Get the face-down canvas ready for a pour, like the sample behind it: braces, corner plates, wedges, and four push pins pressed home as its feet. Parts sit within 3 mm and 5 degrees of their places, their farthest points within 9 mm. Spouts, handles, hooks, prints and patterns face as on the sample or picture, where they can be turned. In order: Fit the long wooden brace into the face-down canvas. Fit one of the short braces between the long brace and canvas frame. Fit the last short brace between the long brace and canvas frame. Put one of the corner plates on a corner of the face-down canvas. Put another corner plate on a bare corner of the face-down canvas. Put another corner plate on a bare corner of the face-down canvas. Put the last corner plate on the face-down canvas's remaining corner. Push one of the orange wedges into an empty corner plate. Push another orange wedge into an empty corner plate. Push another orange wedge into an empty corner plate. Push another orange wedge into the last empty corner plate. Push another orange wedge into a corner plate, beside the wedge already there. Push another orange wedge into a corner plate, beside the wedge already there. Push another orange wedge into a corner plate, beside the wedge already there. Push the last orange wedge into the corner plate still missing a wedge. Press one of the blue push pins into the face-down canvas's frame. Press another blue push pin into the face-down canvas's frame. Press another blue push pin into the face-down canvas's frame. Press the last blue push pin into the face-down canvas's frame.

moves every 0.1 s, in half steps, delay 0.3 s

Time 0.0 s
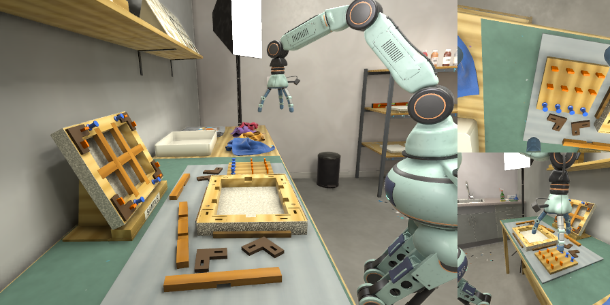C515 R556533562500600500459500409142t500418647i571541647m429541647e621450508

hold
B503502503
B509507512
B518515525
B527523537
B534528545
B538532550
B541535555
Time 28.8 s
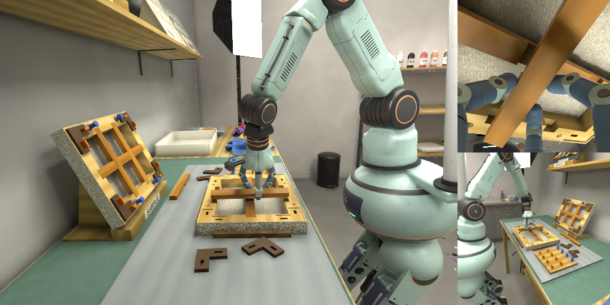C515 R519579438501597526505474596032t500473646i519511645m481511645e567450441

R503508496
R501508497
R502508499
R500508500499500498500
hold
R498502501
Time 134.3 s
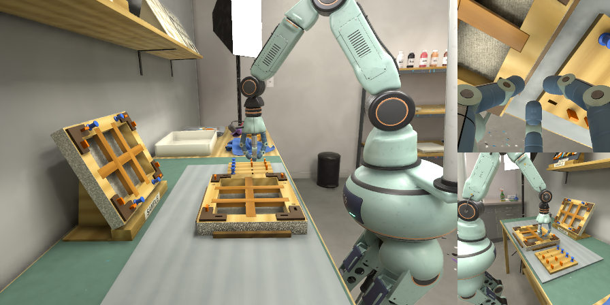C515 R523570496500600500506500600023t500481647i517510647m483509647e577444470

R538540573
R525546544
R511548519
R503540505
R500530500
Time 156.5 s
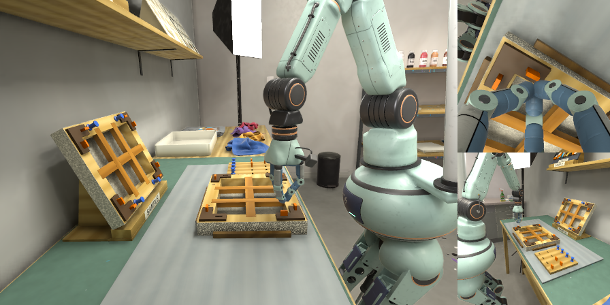C515 R532572408500600500400500503000t500494646i506503647m495504646e579443439

R498490510500502500500t500503497i494497495m505497496
R498480523500508500500t500493499i503502498m496502499
R498476552500520500500t500487500i510506499m489506500
R495480579500530500500m489506501
R493486594500534500500
R493490603502538499500m497502500
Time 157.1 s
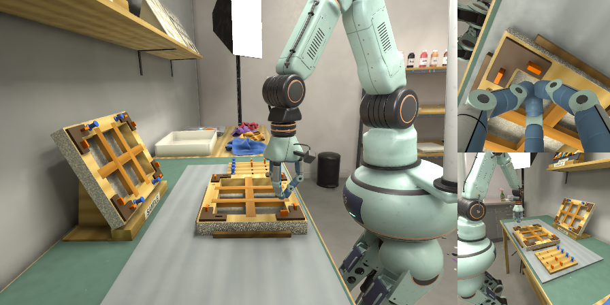C515 R531569412500600500400500507003t500490646i508505646m493505646e582441443

R493494605502538499500
R493498605502538499500
R492500605503538501500m500499500
R492500605503540501500
R492502607502540499500
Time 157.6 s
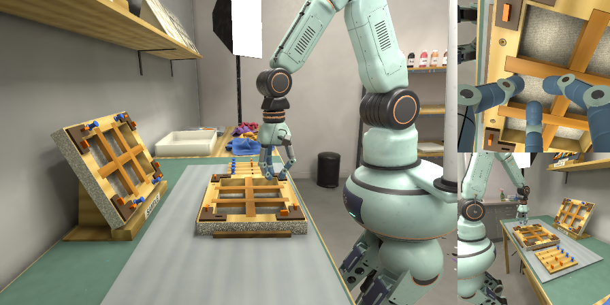C515 R530566436500600499407500537023t500481647i516510646m484510646e586439451

R492504607502538499500
R492506605502538499500
R491508604503538501500
R490510606503538501500
R490510606502538499500
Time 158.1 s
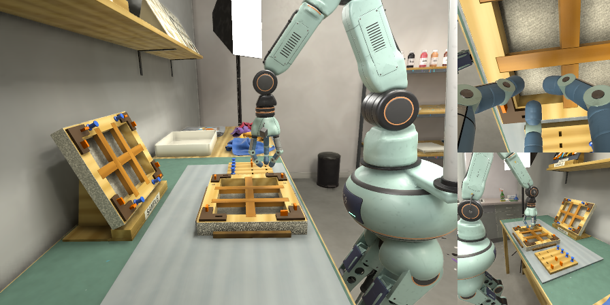C515 R528566468500600499429501570023t500481647i517510646m483509646e585439460

R490512606502540499500
R492514605503540501500
R493516603503538501500
R493518605502538499500
R491522604502538499500
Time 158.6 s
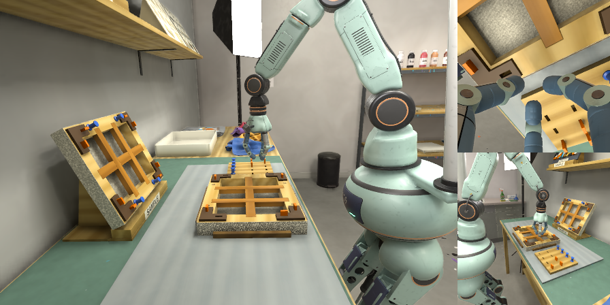C515 R526568494500600499456501590023t500481647i517510646m483509646e579442469

R490526602503536501500
R493532594503534501500
R495540579502528499500
R496546548500518500500
R499548521501508502500
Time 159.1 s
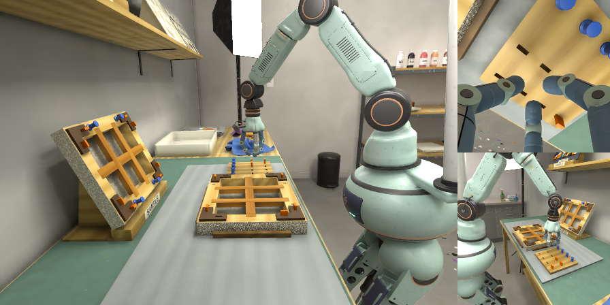C515 R523573522500600500490500600023t500481647i517510646m483509646e572450483

R500540504503502501500
R499532498
R499516498
hold
hold
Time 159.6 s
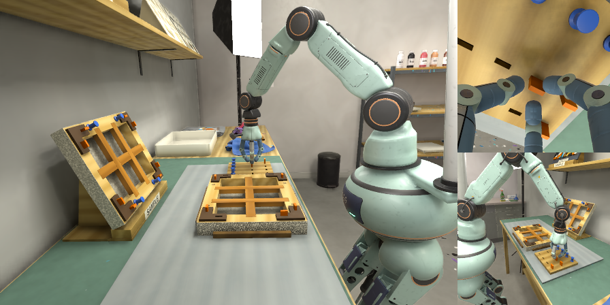C515 R523586534500600500506500600023t500481647i517510646m483509646e565460494

Rt500508500i492495500m508496500
hold
hold
hold
Ri498499500m502499500
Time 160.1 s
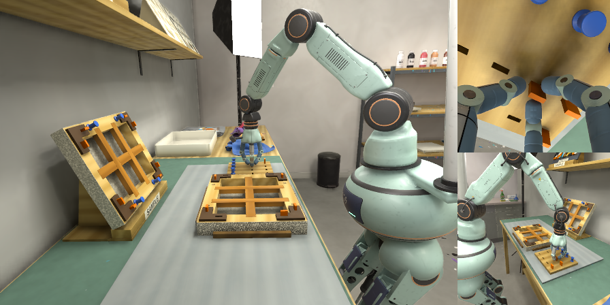C515 R523587534500600500505500600015t500485647i513508647m487507647e565460494

Rt500501499i496498499m504498499
Rt500502499i495498499m505497499
R500502500i494497498m506497498
Ri494497497m506497497
Rt500503499i493498496m507497496
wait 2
R500484500
R498468496
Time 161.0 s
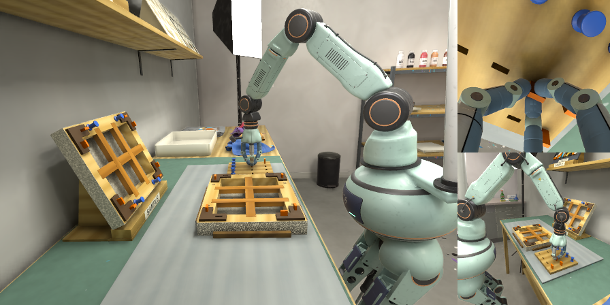C515 R523587534500600500505500600006t500488647i509505647m491504647e565460494

R497456484500494500500
R493452466500488500500
R484456441500478500500
R478462415500468500500
R476472405500466500500
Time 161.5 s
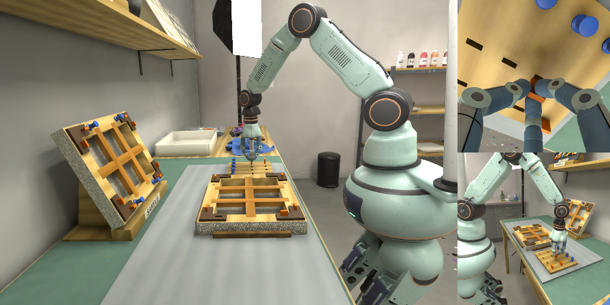C515 R522578530500600500501500600006t500488647i509505647m491504647e568455489

R474478402497464499500
R474482402497464499500
R473484400500464500500
R474488397500462500500
R475490399498462501500
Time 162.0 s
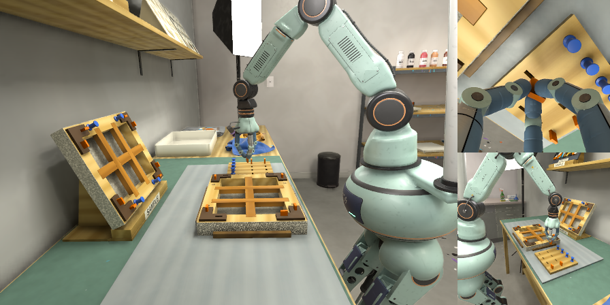C515 R516571508500600500472500596006t500488647i509505647m491504647e571449478

R474492402497464499500
R473492400497464499500
R473494400498464501500
R475496399498462501500
R475498399498462501500
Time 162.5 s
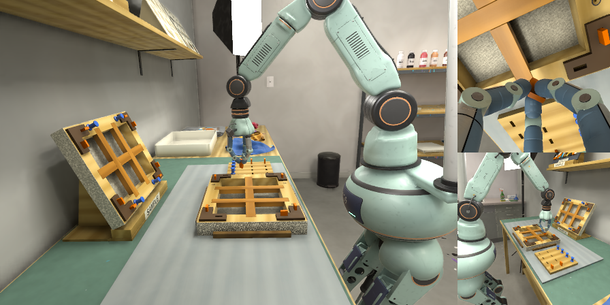C515 R509568480500600501441500581006t500488647i509505647m491504647e571447466

R475500399498464501500
R474500397500464500500
R475502399499464498500
R473504400497462499500
R474506402498464501500
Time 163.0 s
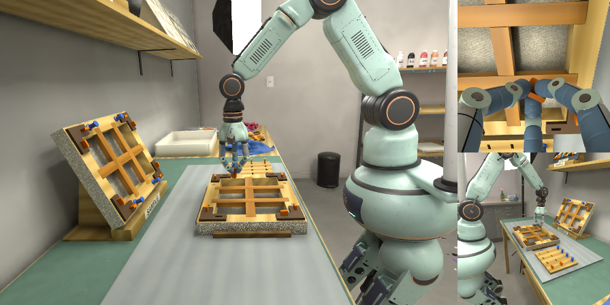C515 R502567452500600501416499555006t500488647i509505647m491504647e568448456

R472510398498464501500
R475514404498464501500
R480518414498468501500
R483522431498474501500
R489524457498484501500
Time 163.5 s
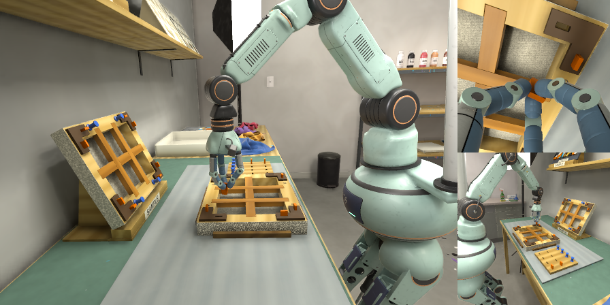C515 R495569424500600501403500522006t500488647i509505647m491504647e562453444

R494526478
R497516495500498500500
hold
hold
R500504500
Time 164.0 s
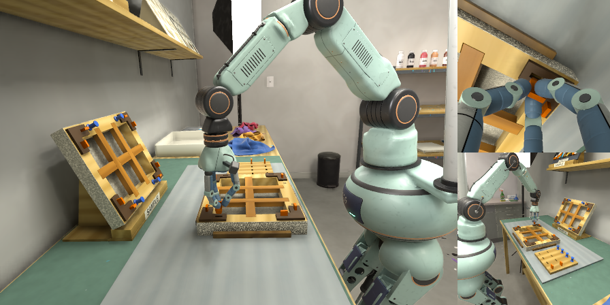C515 R491575410500600500400500506006t500488647i509505647m491504647e556460436

R498508501
R498510501503500501500
R501510502
R500512500
R500512500
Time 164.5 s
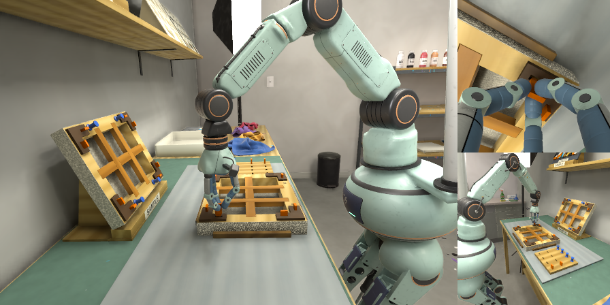C515 R491576410500600501400500506006t500488647i509505647m491504647e555461436

R500510500
R500510500
hold
hold
hold
